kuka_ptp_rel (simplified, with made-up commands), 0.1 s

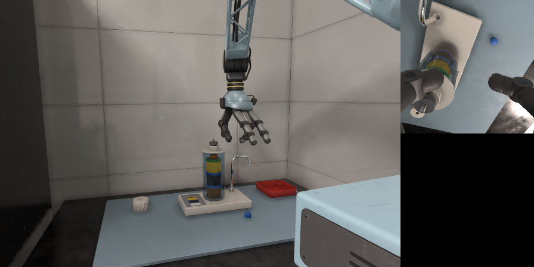R joints -22 45 -38 89 30 58 145, 795 -38 264, -1 0 -100, -98 -19 1, 52, tips 0 -40 164, 30 124 157, 0 35 163, -30 124 157. Torso joints 605. Camera -33 414 415, 93 -35 -13, -36 -93 -1

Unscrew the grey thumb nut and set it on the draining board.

PTP_REL {A1 -0.57, A2 0.28, A3 -0.60, A4 -0.83, A5 0.51, A6 0.34, A7 2.72}
GRIP(52.5)
